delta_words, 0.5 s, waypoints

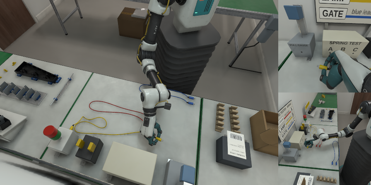R 91 736 214, 47 83 -30, -55 0 -84, 2, tips 18 34 106, 19 58 108, 6 44 65, -10 42 58, -21 41 53. Base. Camera 1587, 0 83 56, 100 0 0

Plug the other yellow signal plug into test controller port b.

R left 45 up 15 away 10 tipnear 2 cw 36 tipright 2 close 2t501508496i501492496m500501497r500501498l500501499 B500500500
